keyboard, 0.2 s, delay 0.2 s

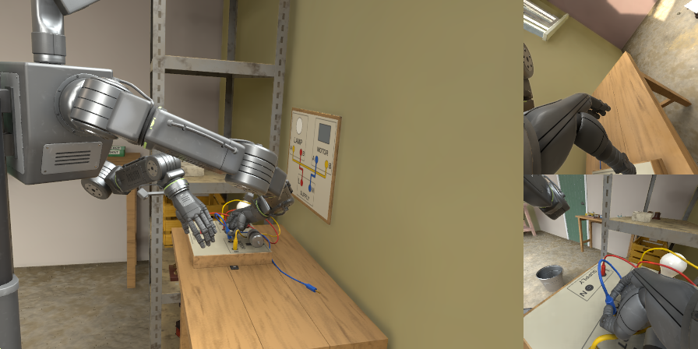R -74 432 1114, -51 82 -25, -44 0 90, 2, tips 14 29 90, 15 48 93, 6 38 53, -8 37 46, -18 35 43. L -145 383 961, 27 94 20, -59 0 81, 81, tips 13 10 103, 18 -89 104, 3 -90 105, -11 -90 102, -24 -88 86. Base. Camera 492, 1 21 98, 100 -7 0

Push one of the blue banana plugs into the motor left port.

R> d4 f1 w2 i2 l5 x2 thumb 1 4 -4 index 1 -4 -5
